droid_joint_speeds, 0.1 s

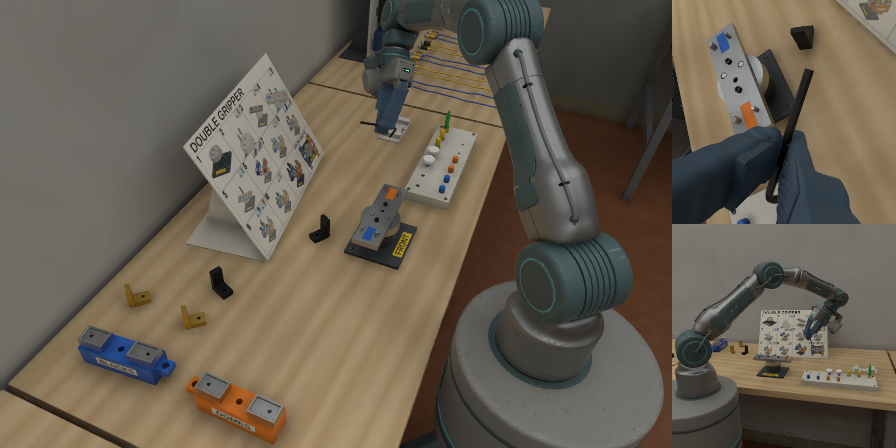R joints 36 46 68 19 99 86, 526 -258 1041, -23 56 -80, 77 -40 -50, 4. Torso joints 174. Base. Camera 11 661 1695, 42 -61 -67, -81 -59 3

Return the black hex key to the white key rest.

[0.28, 0.10, -0.26, 0.07, -0.56, -1.10, 1.00, 0.000, 0.000, 0.000, 0.00]
